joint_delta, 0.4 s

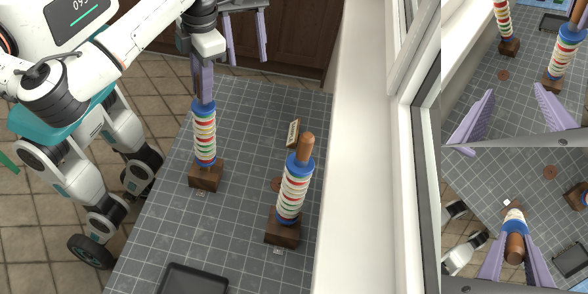R joints 100 14 -74 80 -83 109 17, 472 -43 327, 0 0 -100, 79 -62 0, 27. L joints 68 54 -48 115 -94 76 2, 506 143 301, 40 -51 -76, -79 -61 0, 68. Torso joints 344. Base. Camera 763 -587 870, -27 59 -76, 91 42 0

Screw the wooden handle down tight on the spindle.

R516505473501519481558493 L499500500500500499500500 B500500500
